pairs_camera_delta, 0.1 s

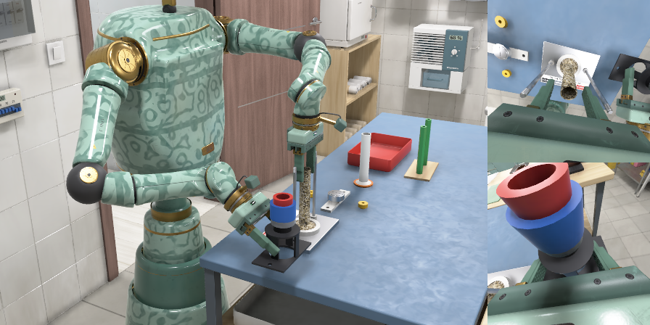R 87 179 1360, 73 66 -19, -51 33 -80, 75. L 154 25 1508, 1 93 37, -51 33 -80, 54. Base. Camera 753, -2 -93 -37

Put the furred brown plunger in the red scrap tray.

R: position x=+0 y=-1 z=+0 rotation rx=+0.0 ry=+0.0 rz=-0.1 grip=-10 | L: position x=+1 y=+18 z=+7 rotation rx=-0.1 ry=+0.1 rz=-0.1 | base forward=+0 left=+0 turn_left=+0.0
